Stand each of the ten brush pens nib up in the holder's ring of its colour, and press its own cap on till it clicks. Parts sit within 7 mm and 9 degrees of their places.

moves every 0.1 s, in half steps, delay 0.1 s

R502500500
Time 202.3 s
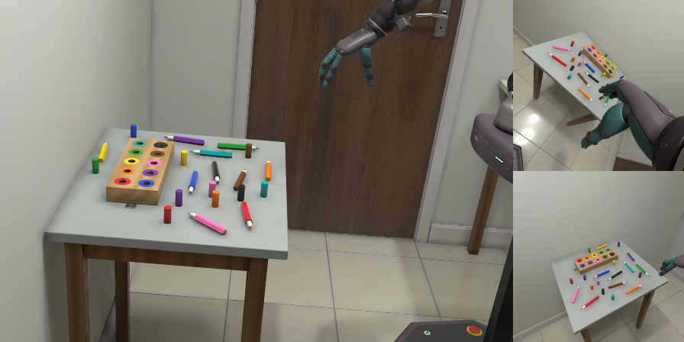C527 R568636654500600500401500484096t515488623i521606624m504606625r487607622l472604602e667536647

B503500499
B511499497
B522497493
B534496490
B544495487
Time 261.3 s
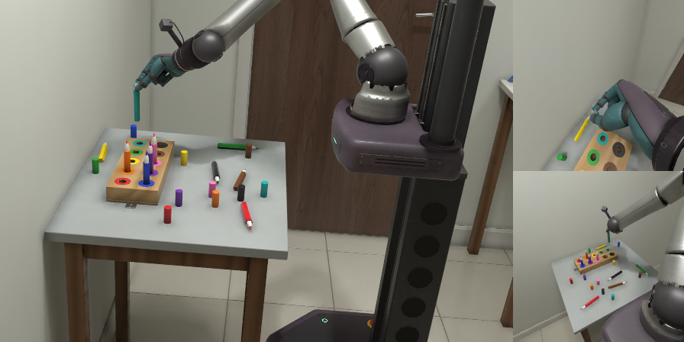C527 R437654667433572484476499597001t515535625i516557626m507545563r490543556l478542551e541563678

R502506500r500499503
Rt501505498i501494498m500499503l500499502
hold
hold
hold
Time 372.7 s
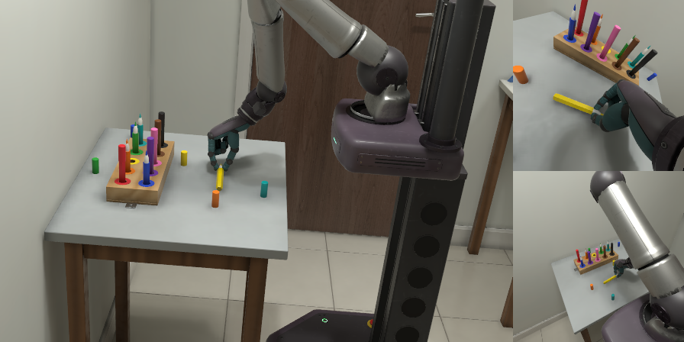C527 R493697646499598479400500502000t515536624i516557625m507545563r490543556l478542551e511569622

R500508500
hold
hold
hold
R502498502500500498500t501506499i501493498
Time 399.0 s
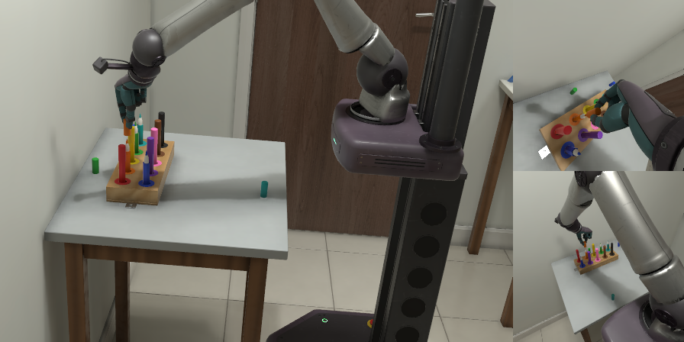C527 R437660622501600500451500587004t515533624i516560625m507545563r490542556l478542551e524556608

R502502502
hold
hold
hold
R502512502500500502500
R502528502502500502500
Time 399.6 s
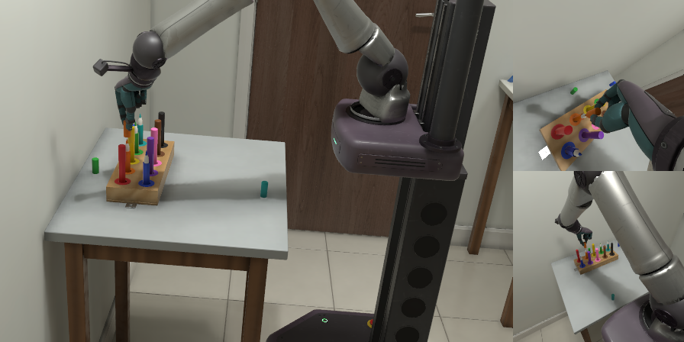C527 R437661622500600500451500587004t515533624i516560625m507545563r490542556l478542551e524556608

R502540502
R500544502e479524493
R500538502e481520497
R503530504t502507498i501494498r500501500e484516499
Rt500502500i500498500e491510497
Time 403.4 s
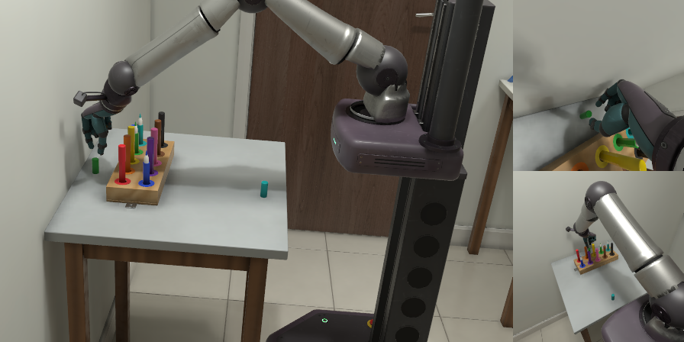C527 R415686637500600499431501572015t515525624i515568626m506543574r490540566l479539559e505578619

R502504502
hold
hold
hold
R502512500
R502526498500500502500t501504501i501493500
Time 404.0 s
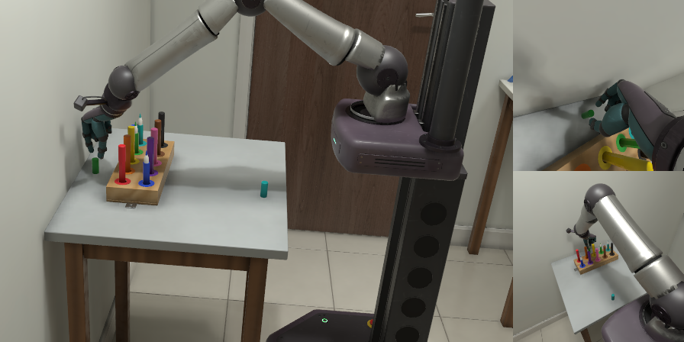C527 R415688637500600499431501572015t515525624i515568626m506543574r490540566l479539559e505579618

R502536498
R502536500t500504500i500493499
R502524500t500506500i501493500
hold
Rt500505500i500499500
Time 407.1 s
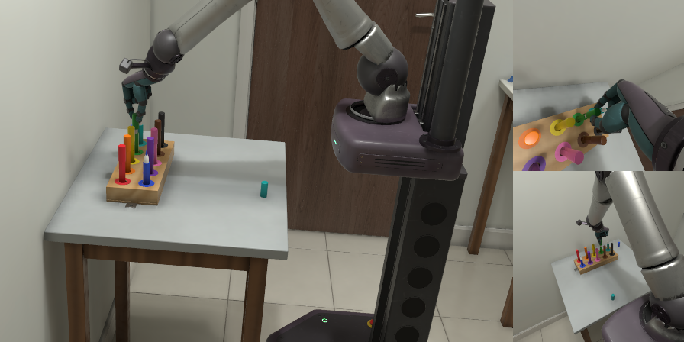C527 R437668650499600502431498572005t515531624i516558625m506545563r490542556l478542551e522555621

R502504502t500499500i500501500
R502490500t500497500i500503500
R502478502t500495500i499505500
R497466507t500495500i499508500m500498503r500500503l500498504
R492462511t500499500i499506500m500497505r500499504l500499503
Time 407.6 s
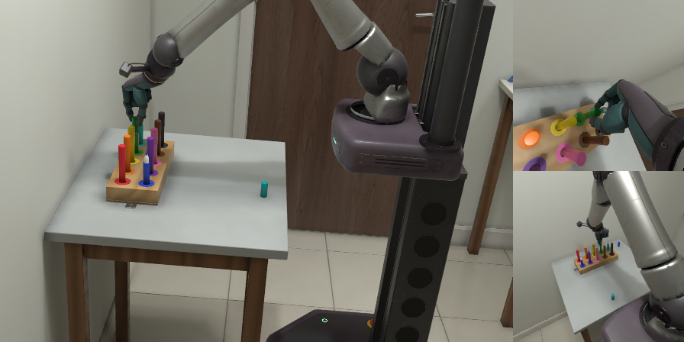C527 R437668650499600502431498572011t515527624i515562625m506545563r490542556l478542551e523555621

R485472519i500503500m500499507r500498507l501498506
R483488521r500500504l501499504
R488506516m500500503r500500504l500500503
R493516509m500500502r500500502l500500502
R498520502m500500502r500500502
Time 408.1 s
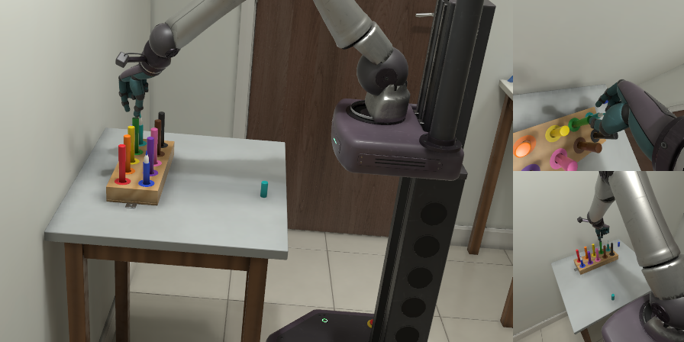C527 R435665653499600502431498572013t515527624i515567626m507543570r490541563l478539557e522555624

R502520502m500500502r500500502
Rm500500502l501500501
Rm500500502r500499501
R504518501t499498501
R504518501502500500500t499497502m500501501
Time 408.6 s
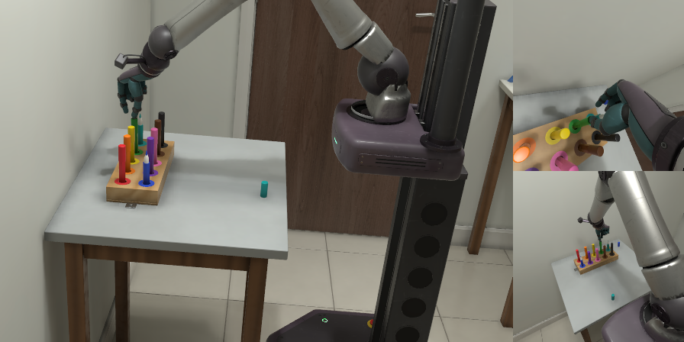C527 R434666653499600501431498572010t515529623i515567626m507542573r490541566l479539559e521556624

hold
Rt499496502
hold
R505512503t500495501
R505502503500500500500e501498508
R503490504t499494501
R503480504
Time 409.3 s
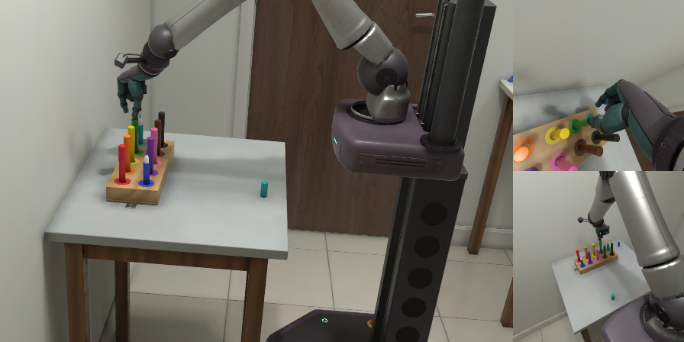C527 R434665653499600501431499572013t515527625i515567626m507543574r490540566l479539559e522556625

R502474512500500500500
R500472526t500502500
R496486555t501501499i500501500
R492502590
R489528621
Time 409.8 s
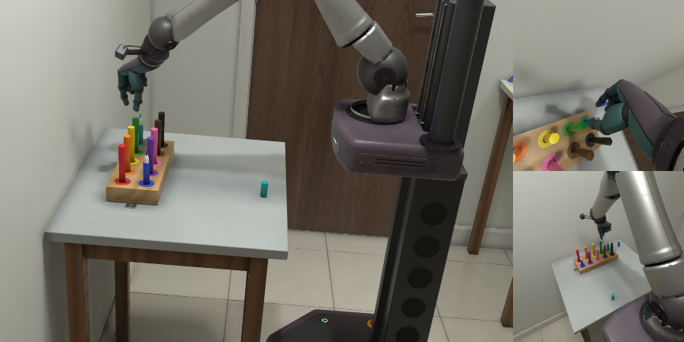C527 R433662660499600501431499572015t515525625i515568626m507543574r490540566l479539559e523555630

R486554642498500498500
R486578646
R486596642
R490598621
R493592588
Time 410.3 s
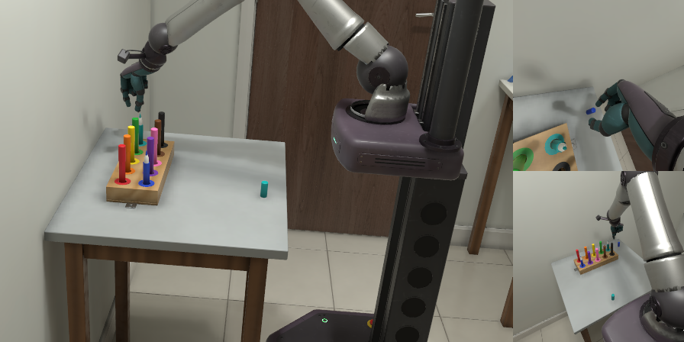C527 R430675685500600500431501572016t515525624i515568626m507543574r490540566l479539559e517564644

R496572555
R498548527e483542523
R500526510e492524513
R500510502500500500500e497512507
R502502500
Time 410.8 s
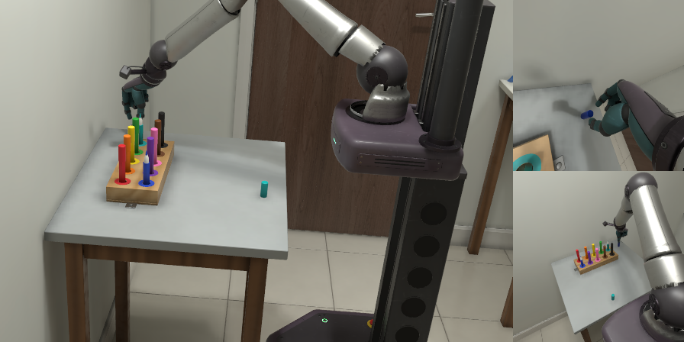C527 R429687695500600499431500572016t515525624i515568626m507543574r490540566l479539559e512576653

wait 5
R502498498
hold
hold
R501514496
R501528494t500505500i500494500
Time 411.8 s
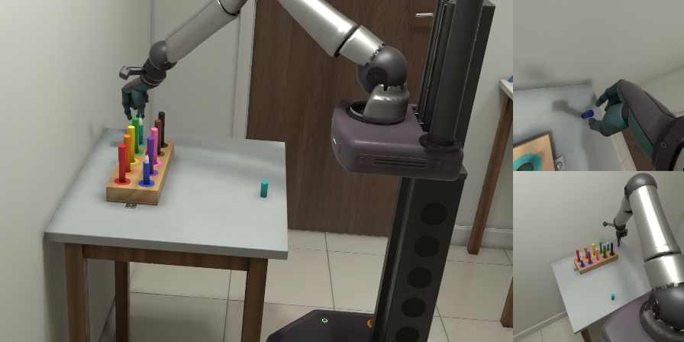C527 R429687695500600499431501572016t515525624i515568626m507543574r490540566l479539559e512576652

R501536494
R499534496500502502500i500494500
R502522500t500504500i501494500
R502512500t500504500i501494500
Rt500504500i501494500
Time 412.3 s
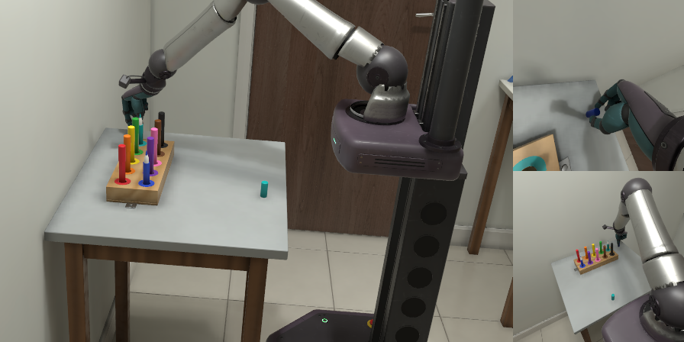C527 R429693694500600500431500572007t515530624i515561626m507543574r490540566l479539559e509580651

Rt500502499i500496499
Rt500506498i501493497m500500498r500500498l500500499
R502500500t500508497i501491496m500500497r500500497l500500497
R502492500m500500497l501500497
R502482500t501510498i501491498m500500497r500500497
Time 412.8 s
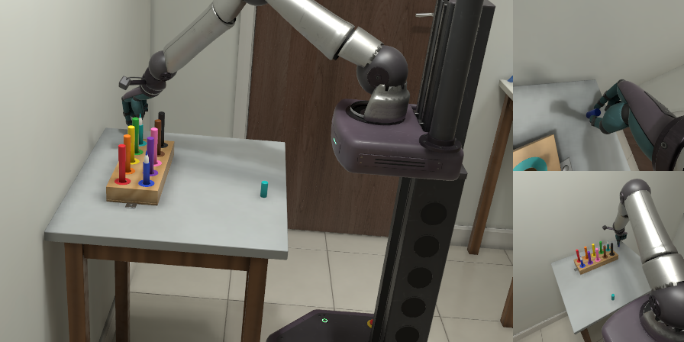C527 R429694694500600500431500573005t515531624i516558625m507543572r490540564l479539557e509580650

R502456500m500500497r500500497l501501498
R503430493m500500497l500500498
R506406477m500500497r500500497l500500498
R515394451m500500497l500500498
R522386418e549410454
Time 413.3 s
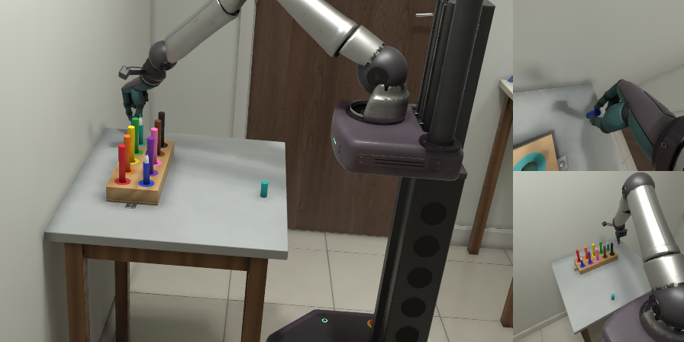C527 R429683692500600500431500573004t515532624i516558626m507544567r490540560l479540554e514571649

R529384388i502490496m500500497r500501497l500501498e557406436
R534382369e564406427
R537384361e569412424
R538388356i501491497m500501498r500501499l500501499e574422428
R538396356e573432434
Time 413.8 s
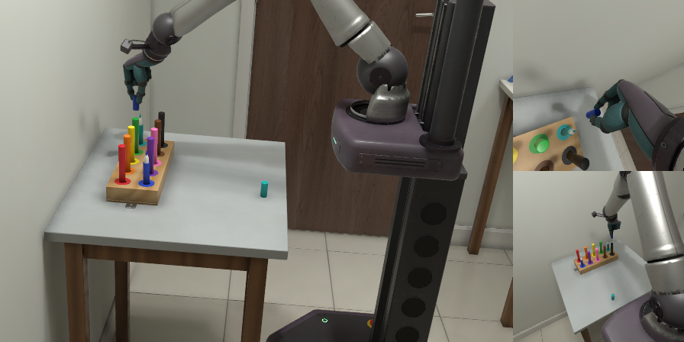C527 R435659669499600500431500573004t515531625i516558626m507544564r490541557l478541552e527552635

R540418356e565448437
R540444356r500502499e552462441
R538470356e538474444
R538488356e528484445
R537504359e518492447
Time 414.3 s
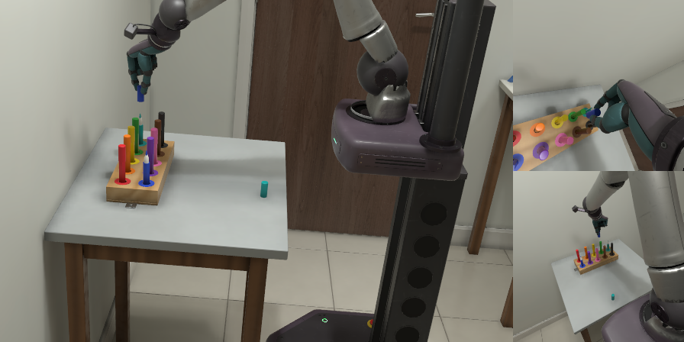C527 R442646640499600500431500573005t515531625i516558626m507545563r490543556l478541551e538544622

R539520360
R536538367
R534556379
R526566407
R519564438
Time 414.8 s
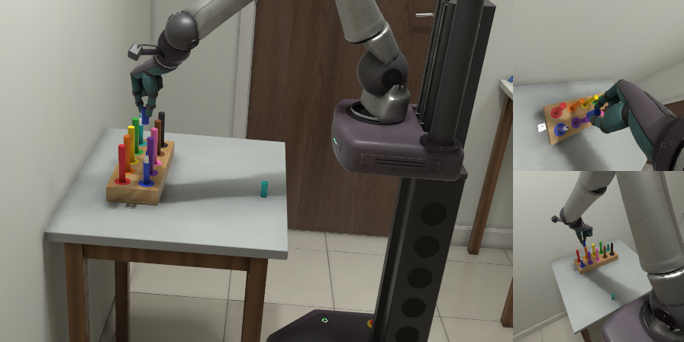C527 R449652613500600500431500573005t515531625i516558626m507545563r490543556l478541551e537545611

R511548468
R506530489
hold
R502506502
hold
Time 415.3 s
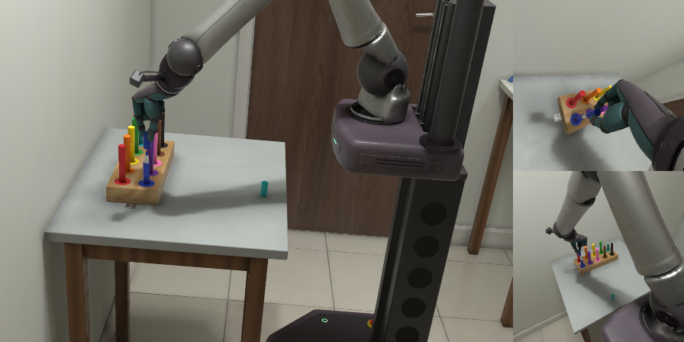C527 R451660607500600500431500573005t515531625i516558626m507545563r490543556l478541551e534548607

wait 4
R501498504
hold
hold
R503498504
hold
hold
R501504506502500500500
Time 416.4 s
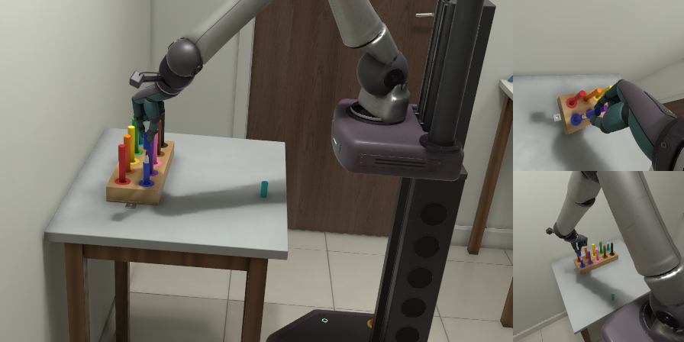C527 R451661607500600500431500573005t515531625i516558626m507545563r490543556l478541551e534548607

R501510508
R501516508
R501522506
R503532504
R502538502
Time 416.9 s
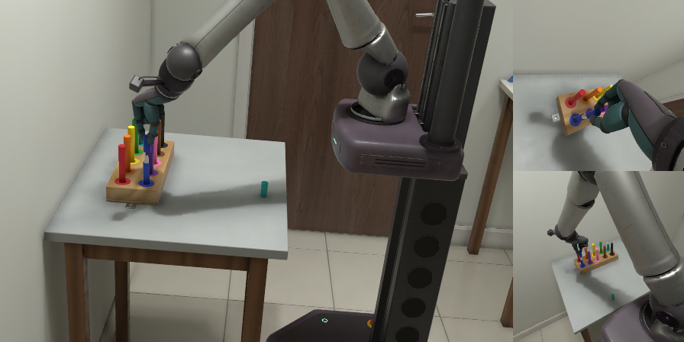C527 R451664608500600501431500573005t515531625i516558626m507545563r490543556l478541551e532550606

R502536502
R502530502t501507498i501494498
Rt500502499i500498499
R502504502t500499500i500501500
R502490502t500497500i500503500
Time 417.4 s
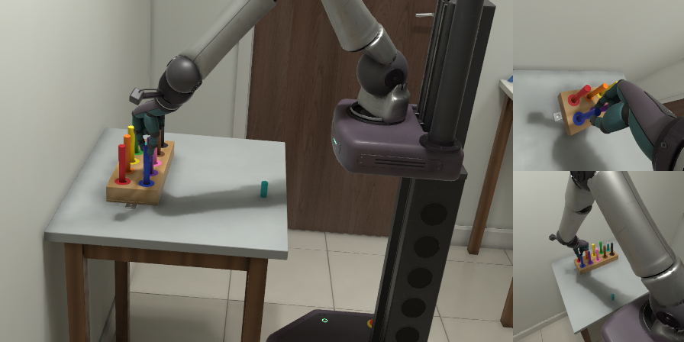C527 R451670608500600501431500573006t515531624i516559626m507545563r490543556l478541551e530552604

R500478502t500495500i499505500
R497468507t500494500i499508500m500499505r500498504l500499501e509486519
R492462511t500498500i499505500m500499504l501498505
R487472518m499499508r500498507l500499504
R483488523t500502500r500500504l500499503
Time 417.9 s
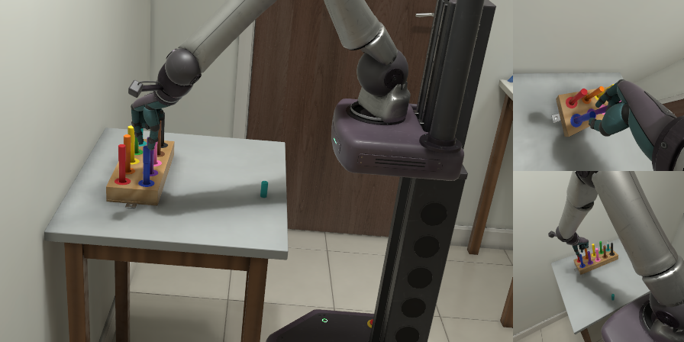C527 R449664609500600501431499573014t515526624i515567626m507544567r490541560l478540555e531550607

R487506518r500500502l500500502
R493516509m500501503r500500502
R499520504m500500502l501500502
R502518502m500500502
R504518501m500500502r500500502l500500502
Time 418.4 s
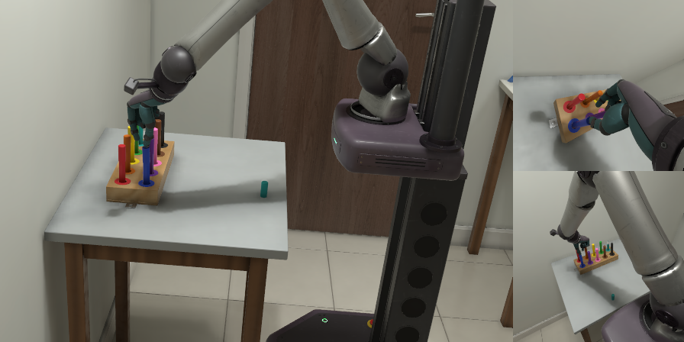C527 R447666611500600500431500573012t515528624i515567626m506543573r490541564l479540557e529551607

Rl500500502
Rt500498501
Rr500499501
Rt501497501
hold
R503510504
R503500504500500500500t501496501
R503492504
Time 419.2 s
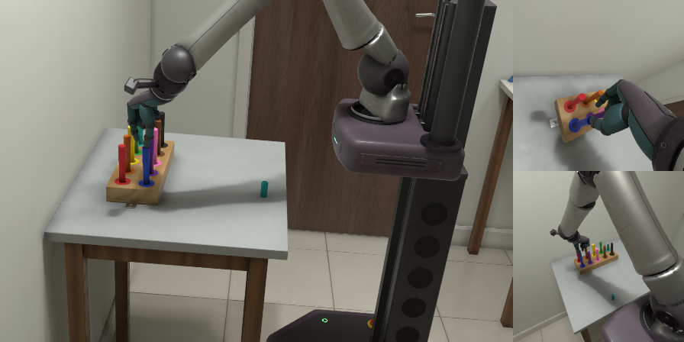C527 R447666611500600500431500573011t515529624i515567626m506543574r490540566l478540559e529551608

R505486503
R517478503500502500500
R535472505502506498500t500501500
R568476510503514495500t499500500i500501500
R603484514507522493500
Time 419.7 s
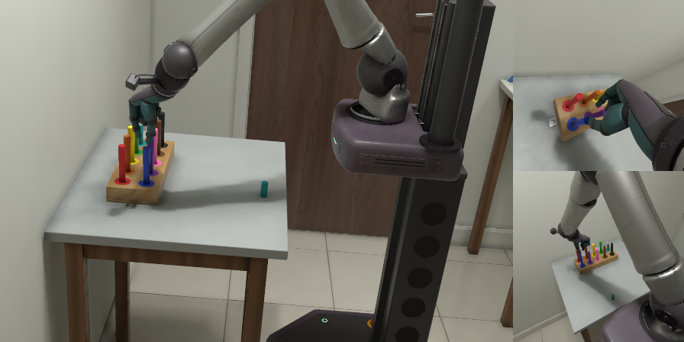C527 R450663612501600500433501574015t515525625i515567626m506543574r490540566l478540559e533548608

R634494518509528491500
R653498519508530489500e561466501
R661508521508532487500e555470504
R663520521508532485500e545478501
R663540523508534485500e525488492
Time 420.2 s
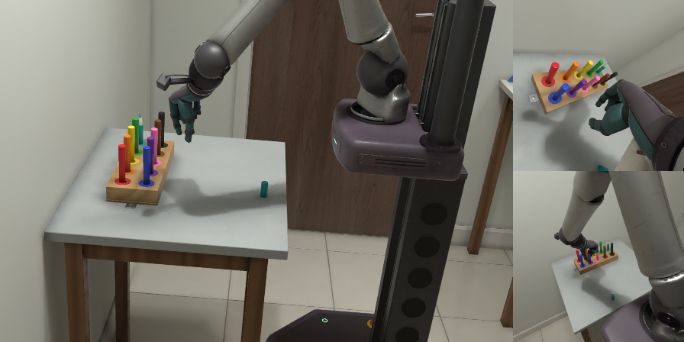C527 R478662615508600504448501585015t515525625i515568626m506544574r490540566l478540559e545541608

R663562521508534485500e505502481
R661580521508534485500
R657592522506532485500
R635590520504528485500
R604582516502522490500
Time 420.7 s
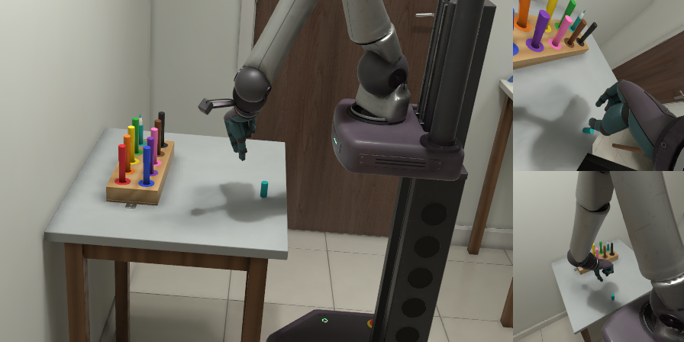C527 R510676619519598506469500595015t515525625i515568626m506544574r490540566l478540559e543544602

R567566512
R537546506501506496500
R517526505
hold
hold
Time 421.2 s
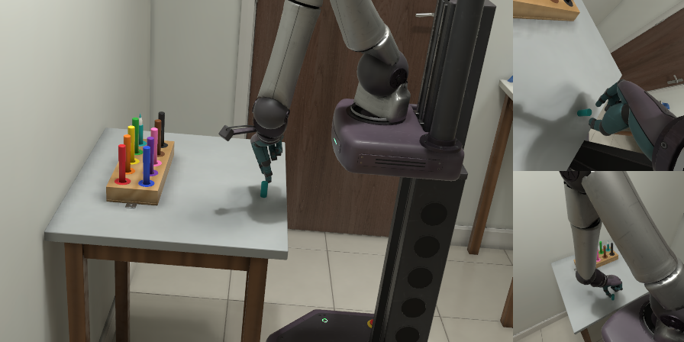C527 R521687620523597506476500597015t515525625i515568626m506544574r490540566l478540559e536550596

hold
hold
hold
hold
hold
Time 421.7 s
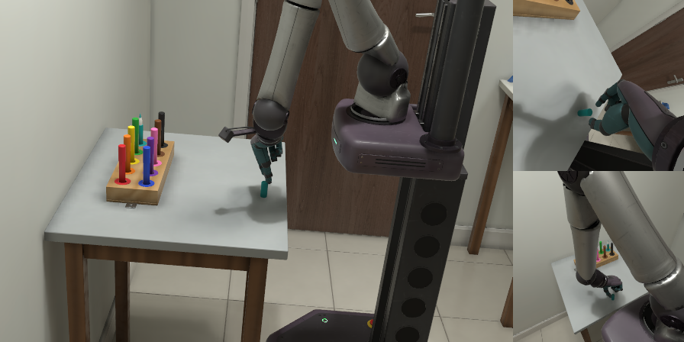C527 R521687621524597506476500597015t515525625i515568626m506544574r490540566l478540559e536550596

hold
R500514500
R500528498t500507500i500494500
R500536498
R502534500i501493500
R502524502t500506500i501493500
